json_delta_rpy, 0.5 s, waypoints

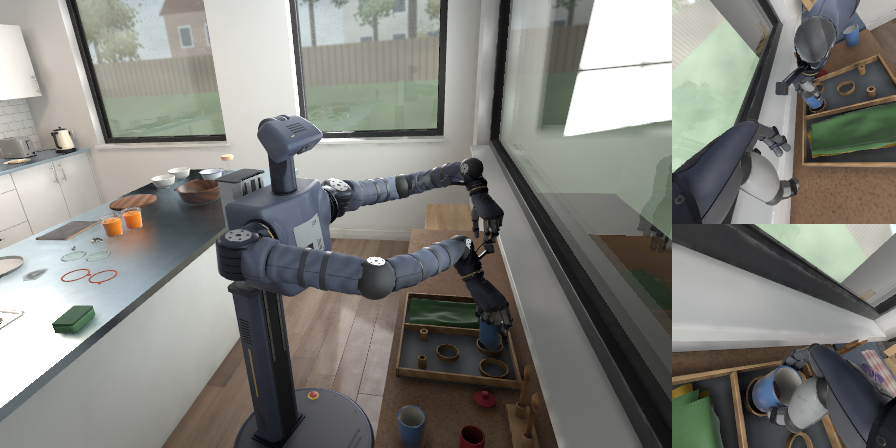R 606 113 84, 0 0 -100, 89 -45 0, 50, tips 15 14 124, 24 79 125, 6 79 125, -10 43 56, -22 42 50. L 522 359 224, 0 0 -100, -70 71 0, 40, tips 15 -20 125, 24 -74 126, 6 -75 126, -10 -41 66, -21 -39 59. Base. Camera 739 -858 768, -49 79 -37, 86 50 -7

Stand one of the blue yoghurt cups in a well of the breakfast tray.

{"right": {"position": {"x": 0.3, "y": 0.0, "z": -15.7}, "rotation": {"roll": 0.2, "pitch": -0.3, "yaw": 0.3}, "grip": 0.37, "thumb": {"thumb_x": 2.6, "thumb_y": 34.4, "thumb_z": -9.1}, "index": {"index_x": -2.2, "index_y": -19.5, "index_z": -3.8}, "middle": {"middle_x": -0.1, "middle_y": -17.6, "middle_z": -4.9}, "ring": {"ring_x": -0.1, "ring_y": -0.7, "ring_z": 0.1}, "little": {"little_x": 0.6, "little_y": -0.8, "little_z": 0.8}}, "left": {"position": {"x": -0.4, "y": -0.1, "z": 0.2}, "grip": 0.42, "thumb": {"thumb_x": 0.1, "thumb_y": 0.2, "thumb_z": 0.0}, "index": {"index_x": 0.0, "index_y": 0.2, "index_z": 0.0}, "middle": {"middle_x": 0.0, "middle_y": -0.1, "middle_z": 0.0}, "ring": {"ring_x": 0.0, "ring_y": -0.1, "ring_z": -0.3}, "little": {"little_x": 0.2, "little_y": 0.0, "little_z": 0.0}}}
